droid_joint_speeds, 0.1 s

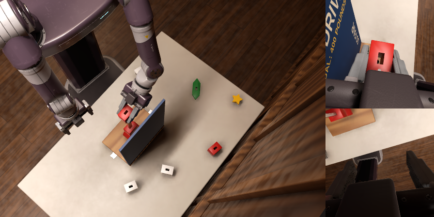R joints 11 15 33 113 1 19 -12, 359 -248 356, 0 0 -100, 0 -100 0, 94. L joints -21 33 50 72 -91 -38 38, 449 -107 324, 8 -70 -71, -99 -13 0, 40. Torso joints 908. Base. Camera 775 -249 1487, -21 21 -96, 69 72 1

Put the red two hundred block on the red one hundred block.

[0.00, 0.00, 0.00, 0.00, 0.00, 0.00, 0.00, 0.00, -0.02, -0.02, 0.28, -0.14, 0.39, 0.02, -0.48, 0.65, -0.001, 0.000, 0.000, 0.00]
